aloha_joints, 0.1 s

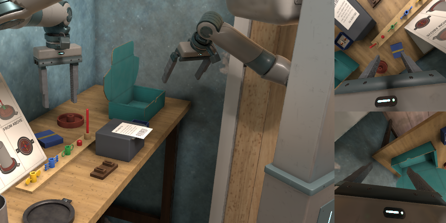R joints 5 12 -37 124 -14 -98 47, 505 -132 150, 55 -12 -83, 21 98 0, 128. L joints 51 51 -74 101 64 -80 45, 545 325 133, 0 0 -100, 6 100 0, 78. Torso joints 930. Base. Camera -508 824 575, 69 -61 -37, -64 -76 6
[0.885, 0.889, -1.284, 1.762, 1.111, -1.397, 0.791, 0.61, 0.085, 0.209, -0.641, 2.159, -0.244, -1.706, 0.816, 1.00, 0.930, 0.000, 0.000, 0.000]

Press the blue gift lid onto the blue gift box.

[0.813, 0.866, -1.270, 1.588, 1.079, -1.284, 0.811, 0.61, 0.085, 0.210, -0.641, 2.159, -0.244, -1.705, 0.816, 1.00, 0.930, 0.000, 0.000, 0.000]
